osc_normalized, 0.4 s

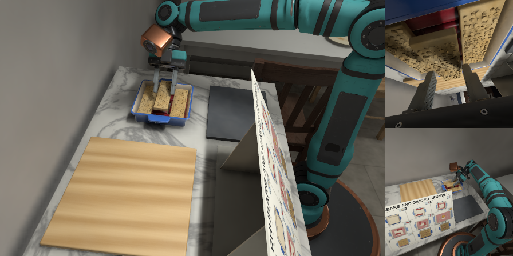R 618 -18 74, -5 69 -72, -100 -6 0, 42. Base. Camera 466 681 606, 5 -72 -69, -99 -15 7

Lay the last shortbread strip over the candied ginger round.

[0.001, 0.005, -0.098, 0.009, -0.017, 0.000, 0.35, 0.000, 0.000, 0.000]
